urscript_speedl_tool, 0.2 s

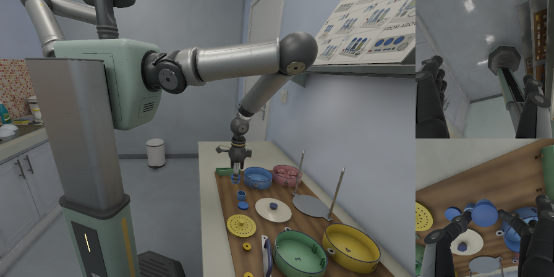R 135 448 733, 1 100 2, 20 -2 98, 39, tips 0 -29 145, 23 85 142, 0 27 147, -23 83 143. L -544 64 1180, 0 100 0, 94 0 -34, 126, tips 0 76 145, 23 -74 147, 0 -74 147, -23 -74 147. Base. Camera 1367, 1 35 94, 100 -2 0

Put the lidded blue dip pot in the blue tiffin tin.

speedl(in_tool([-0.131, 0.207, -0.026, 0.00, 0.00, 0.03]), a=5) # right
rq_move(205) # right
set_thumb([0.000, 0.000, 0.000]) # right
set_index([0.000, -0.007, 0.004]) # right
set_middle([0.000, 0.000, 0.000]) # right
set_ring([0.000, -0.006, 0.002]) # right
speedl(in_tool([0.002, 0.000, 0.001, 0.00, 0.00, 0.00]), a=5) # left
rq_move(0) # left
set_thumb([0.000, 0.000, 0.000]) # left
set_index([0.000, 0.000, 0.000]) # left
set_middle([0.000, 0.000, 0.000]) # left
set_ring([0.000, 0.000, 0.000]) # left
set_base([0.000, 0.000, 0.00])
